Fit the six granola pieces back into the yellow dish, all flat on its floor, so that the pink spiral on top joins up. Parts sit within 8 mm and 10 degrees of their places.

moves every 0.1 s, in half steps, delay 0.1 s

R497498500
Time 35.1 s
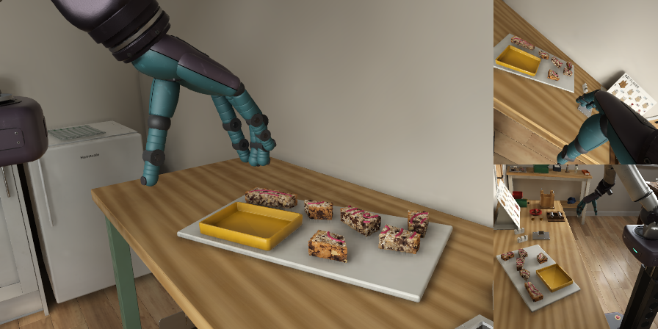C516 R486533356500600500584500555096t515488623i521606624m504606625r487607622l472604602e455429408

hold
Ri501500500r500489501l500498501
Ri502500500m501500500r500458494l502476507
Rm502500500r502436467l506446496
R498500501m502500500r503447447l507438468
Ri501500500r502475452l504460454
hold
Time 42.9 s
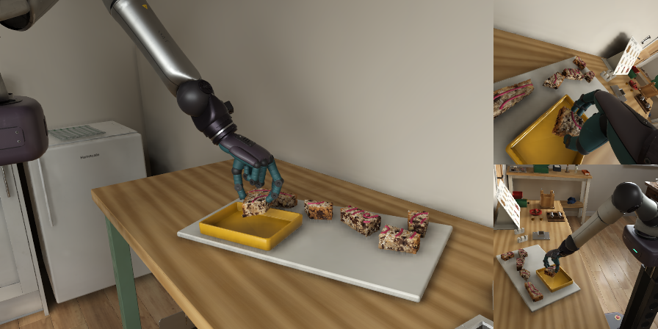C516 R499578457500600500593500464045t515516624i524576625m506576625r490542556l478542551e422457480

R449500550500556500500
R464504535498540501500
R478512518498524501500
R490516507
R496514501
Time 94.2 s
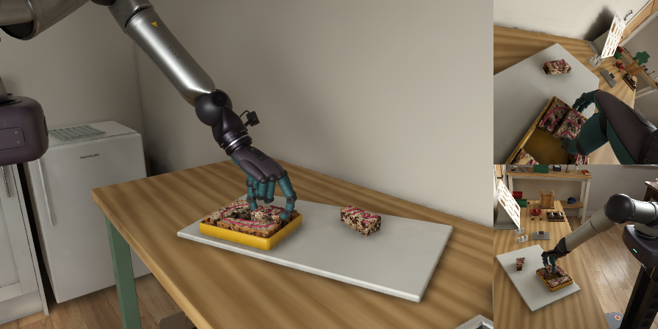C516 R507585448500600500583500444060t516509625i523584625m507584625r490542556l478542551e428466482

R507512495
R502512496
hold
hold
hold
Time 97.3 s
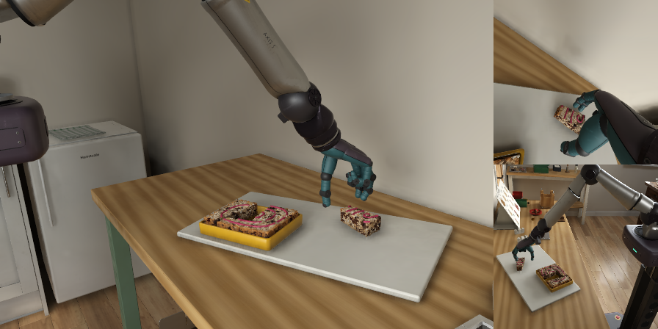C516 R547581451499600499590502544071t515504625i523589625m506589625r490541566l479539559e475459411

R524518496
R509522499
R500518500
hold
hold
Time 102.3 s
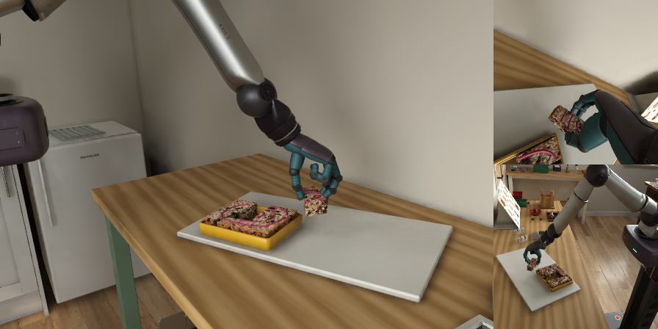C516 R528578454499600501600501510035t515521625i524571625m507571625r490542557l479541552e460450445

R374496512497574500500
R379496511497570500500
R386498511497566500500
R406500509499554498500
R430502508500540500500
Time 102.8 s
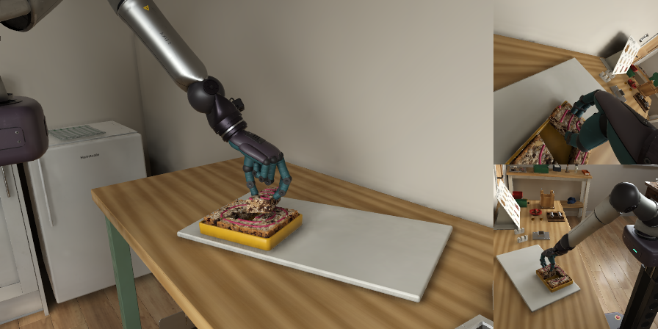C516 R504577457500600500592500461035t515521625i524571626m507571625r490542556l478542551e426457478

R458510503498524501500
R477516499
hold
hold
hold
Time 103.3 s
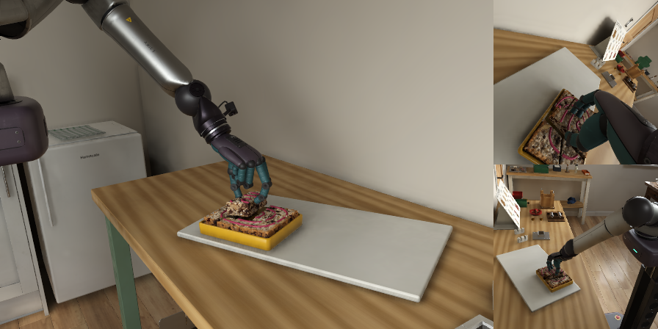C516 R497579458500600500586500449035t515521625i524571626m507571625r490542556l478542551e413464486

hold
hold
hold
R500500497
R501500494
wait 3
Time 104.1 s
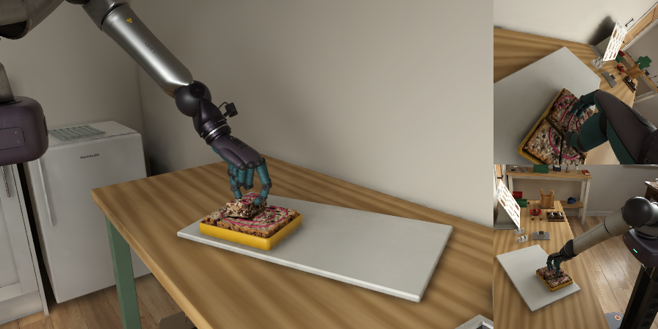C516 R497580458500600500586500449035t515521625i524571626m507571625r490542556l478542551e413464486

Rt502509498r500501499
hold
R500498497
R503500498
R503502498
R503506498
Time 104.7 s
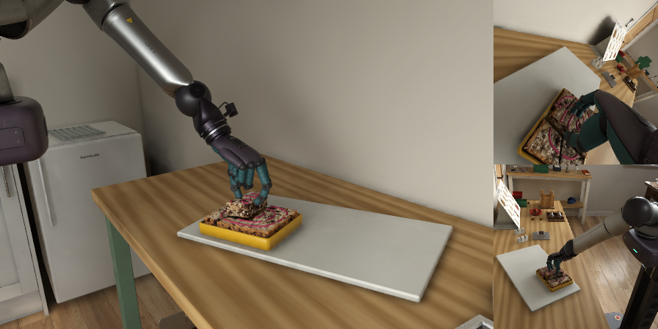C516 R497580458500600500586500449035t516521624i524571626m507571625r490543556l478542551e413464486

R500510497
R500512497
R500514497
R499514498
R499514498
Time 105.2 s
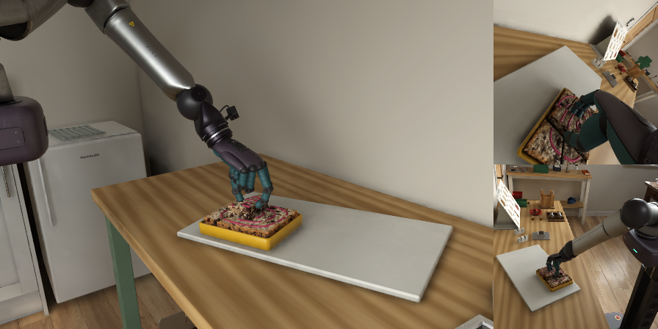C516 R497582457500600500586500449035t516521624i524571626m507571625r490543556l478542551e414466486

R499512498t500509499
R499510498
R500508497
hold
hold
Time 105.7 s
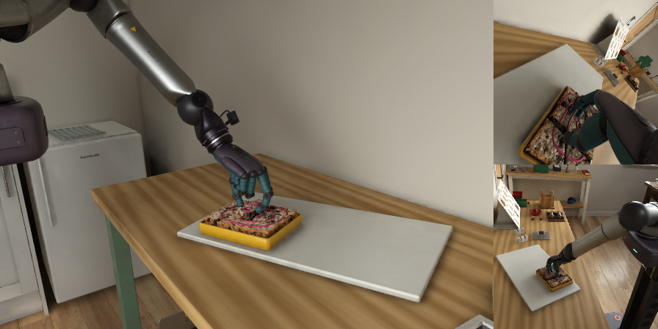C516 R497585458500600500586500449035t516521625i524571626m507571625r490543556l478542551e415468487

hold
Rt500507498i500496499m500496499
R498498497t500503500i500499500m500499500
Rt500499500i500501500m500501500
Rt500497500i500503500m500503500
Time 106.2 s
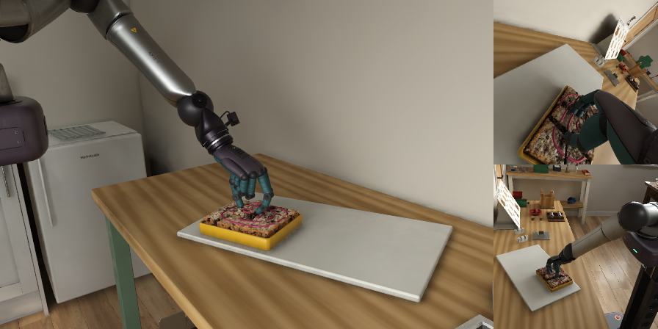C516 R497585458500600500586500449036t516520625i524571626m507572626r490543556l478542551e415468487

Rt500496500i500505500m500505500
Rt500486499i500515499m500515499r500499502l500499501
Rt500483500i500518500m500517500r500498506l500498505
Rt500487500i500514500r500499505l500499504
Rr500499503l501499506
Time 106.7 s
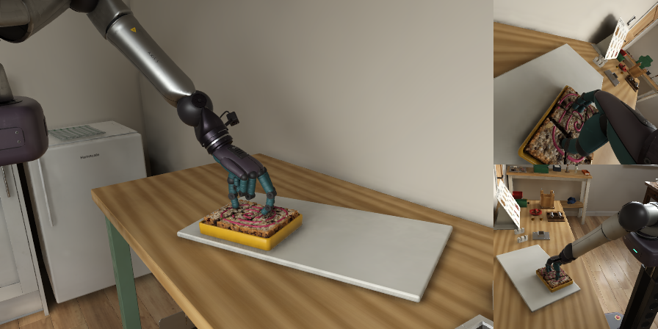C516 R497585458500600500586500449067t515506625i524588626m507588625r490541559l478540553e415468487

Rr500498504
Rl501499504
R500494497l500500502
R500488497r500500502
R499466498l500500501
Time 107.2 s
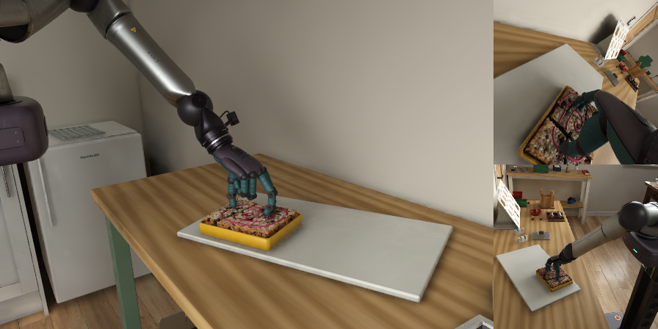C516 R497585458500600500586500449074t515502625i524591626m507591626r490539564l478539559e415468487

R498442497
R483410490r500501501
R466386480
R436374464
R409378449
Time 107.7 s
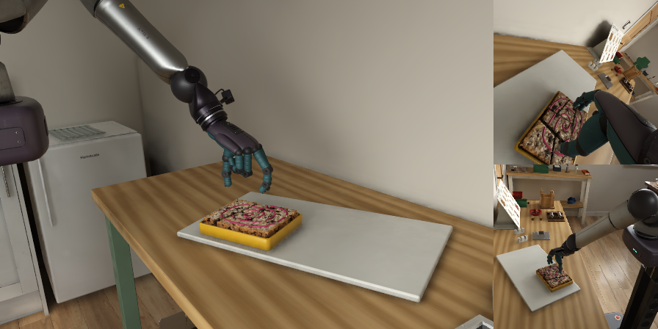C516 R494570456500600500586500449074t515502625i524591626m507591626r490540566l478539560e410457484

R391402442
R391428442
R414458453
R444480468
R473494482
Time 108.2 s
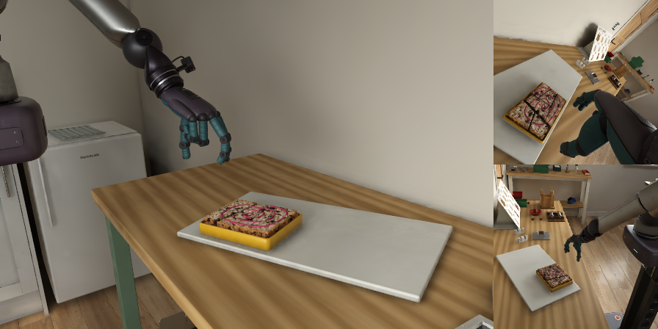C516 R475553446500600500586500449074t515502625i524591626m507591626r490540566l478539560e391439474

R489498491
hold
hold
hold
hold
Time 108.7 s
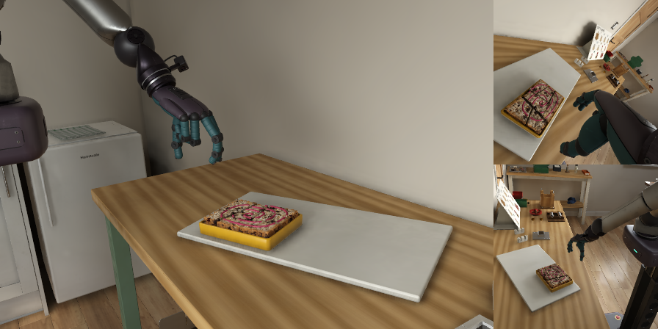C516 R473552445500600500586500449074t515502625i524591626m507591626r490540566l478539560e388438473

R500500497
hold
hold
hold
hold
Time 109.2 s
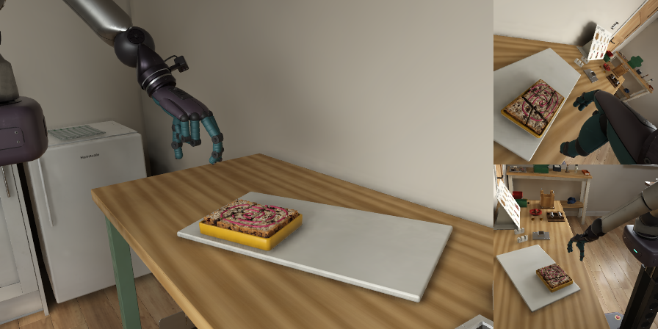C516 R473552445500600500586500449074t515502625i524591626m507591626r490540566l478539560e388438473

done
